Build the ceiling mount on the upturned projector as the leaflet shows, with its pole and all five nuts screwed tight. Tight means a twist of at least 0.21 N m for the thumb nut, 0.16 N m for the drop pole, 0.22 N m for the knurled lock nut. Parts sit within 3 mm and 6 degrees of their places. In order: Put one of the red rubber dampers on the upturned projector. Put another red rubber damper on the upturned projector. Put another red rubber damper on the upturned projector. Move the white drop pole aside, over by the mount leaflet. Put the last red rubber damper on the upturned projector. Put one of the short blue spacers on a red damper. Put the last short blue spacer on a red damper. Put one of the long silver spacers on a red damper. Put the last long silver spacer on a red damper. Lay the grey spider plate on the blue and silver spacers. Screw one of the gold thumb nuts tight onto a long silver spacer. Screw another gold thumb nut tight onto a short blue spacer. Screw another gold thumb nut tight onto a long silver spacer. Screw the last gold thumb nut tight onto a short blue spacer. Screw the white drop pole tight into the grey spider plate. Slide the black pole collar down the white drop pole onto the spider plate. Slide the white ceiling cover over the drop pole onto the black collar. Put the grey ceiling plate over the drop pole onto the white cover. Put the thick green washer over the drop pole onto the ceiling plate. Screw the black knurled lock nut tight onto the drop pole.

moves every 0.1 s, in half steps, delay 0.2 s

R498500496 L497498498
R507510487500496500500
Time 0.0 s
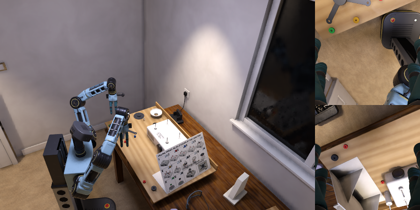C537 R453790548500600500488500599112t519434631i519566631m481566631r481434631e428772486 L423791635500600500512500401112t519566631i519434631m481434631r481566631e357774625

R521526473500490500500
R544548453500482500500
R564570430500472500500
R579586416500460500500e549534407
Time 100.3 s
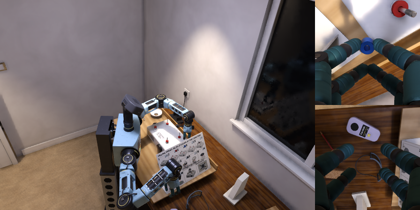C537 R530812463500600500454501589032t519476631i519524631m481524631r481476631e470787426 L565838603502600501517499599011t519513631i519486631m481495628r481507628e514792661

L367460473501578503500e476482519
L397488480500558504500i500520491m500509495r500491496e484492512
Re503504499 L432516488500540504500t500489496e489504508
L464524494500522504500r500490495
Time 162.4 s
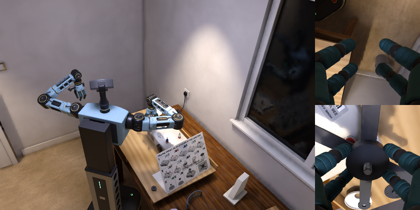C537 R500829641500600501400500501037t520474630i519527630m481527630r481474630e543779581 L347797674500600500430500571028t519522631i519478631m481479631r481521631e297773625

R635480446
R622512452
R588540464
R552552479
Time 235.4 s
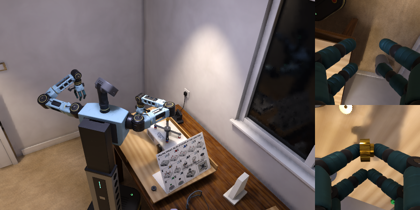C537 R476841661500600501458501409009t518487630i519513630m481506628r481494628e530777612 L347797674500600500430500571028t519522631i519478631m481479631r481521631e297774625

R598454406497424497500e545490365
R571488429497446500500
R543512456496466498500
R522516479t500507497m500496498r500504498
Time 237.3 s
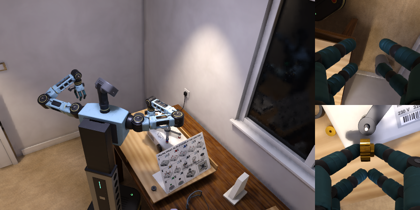C537 R495835641500600500516500401010t518487630i519514630m481507628r481492628e543774582 L347797674500600500430500571028t519522631i519478631m481479631r481521631e297774625

R383586493500528503500t500504498i500492497m500498499r500501499
R379588492501530501500t500505498r500502499
R377590493501532501500i500491497m500497499r500503499
R384592495501530501500t500506498i500490496m500496498r500504498
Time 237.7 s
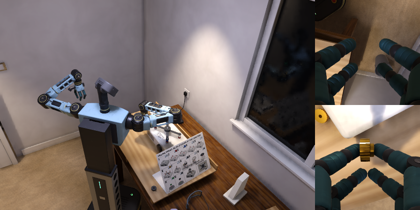C537 R480847641501600500504500400010t518487630i519513630m481508629r481492629e539778596 L347797674500600500430500571028t519522631i519478631m481479631r481521631e297774625

R395592495503526503500t500507497i500489495r500504498
R424584496501520501500
R453572495503514503500t500506498i500490496
R479550495i500489495m500496498r500504498
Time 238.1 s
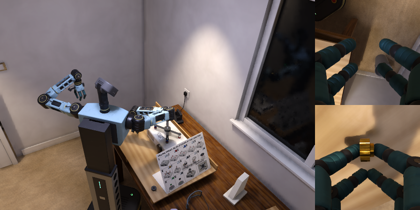C537 R461862641501600499487499401010t518487630i519513630m481506628r481493628e529787612 L347797674500600500430500571028t519522631i519478631m481479631r481521631e297774625

Rt500507497i500488495
R500510497
R501502499500500500500t500506498i500491497m500498499r500502499
Rt500503499i500495498m500502501r500498501
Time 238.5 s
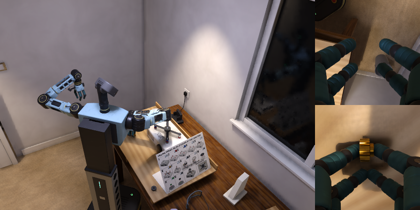C537 R455871640500600500481500402010t518487630i519513630m481506628r481493628e524793616 L347797674500600500430500571028t519522631i519478631m481479631r481521631e297774625

Rm500503501r500497501
Rt500503499i500495498
hold
R503502497
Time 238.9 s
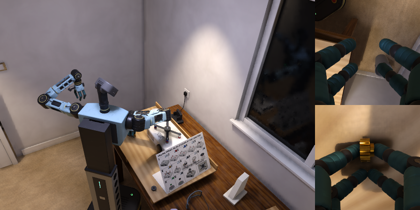C537 R455872640500600500481500402010t518487630i519513630m481508628r481491628e524794616 L347797674500600500430500571028t519522631i519478631m481479631r481521631e297774625

R504506499i500494498m500499500r500501500
R503508500
R503506500
hold
R500498497t500504499i500492497m500498499r500502499
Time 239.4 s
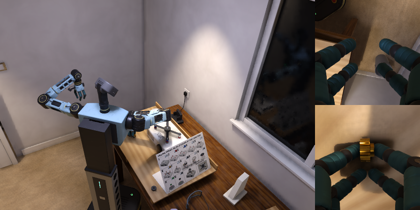C537 R456873641500600500481500402011t518487630i519513630m481508629r481491629e524794616 L347797674500600500430500571028t519522631i519478631m481479631r481521631e297774625

hold
hold
R501500499
hold
hold
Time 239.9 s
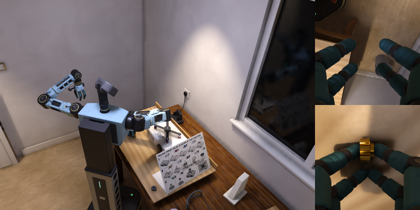C537 R455873641500600500481500402010t518487630i519513630m481507628r481492628e524794616 L347797674500600500430500571028t519522631i519478631m481479631r481521631e297774625

Rt500503499i500495498
Rt500501500i500499500m500499500r500501500
Rt500498500i500502500m500502500r500498500
Rt500496500i500503500m500504500r500496500
Rt500493500i500507500m500509501r500492501
Rt500486500i500515500m500517502r500483502
Ri500512500m500516502r500484502
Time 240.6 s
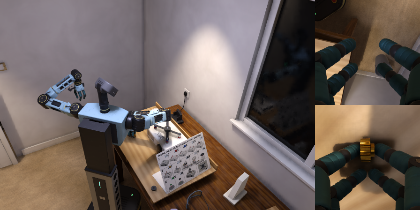C537 R455873641500600500481500402016t518484630i519516630m481510628r481490628e524794616 L347797674500600500430500571028t519522631i519478631m481479631r481521631e297774625

Rm500512502r500487502
Ri500503500m500507501
Rt500499501
R500494497r500498500
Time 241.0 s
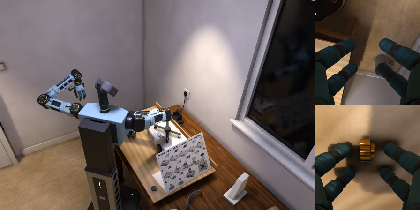C537 R455873641500600500481500402041t518471630i519528631m481526631r481474631e524794616 L347797674500600500430500571028t519522631i519478631m481479631r481521631e297774625

R502478496
R502462496503500500500m500501500
R503448497
R501442499
R501442499
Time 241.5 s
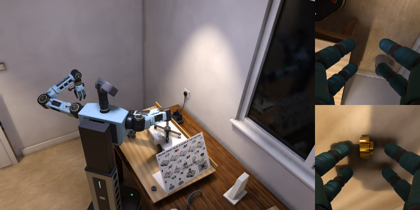C537 R456870640500600500481500402042t518471631i519529631m481528631r481471631e524793616 L347797674500600500430500571028t519522631i519478631m481479631r481521631e297774625

R500450497
R500468497
hold
hold
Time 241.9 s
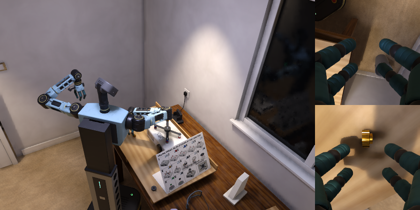C537 R456861640500600501481501402042t518471631i519529631m481529631r481471631e526789615 L347797674500600500430500571028t519522631i519478631m481479631r481521631e297774625

R501498499
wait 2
Rt500497500i500503501m500504501r500497501
Rt500487502i500514503m500514503r500486503
Rt500475502i500526502m500527502r500474502
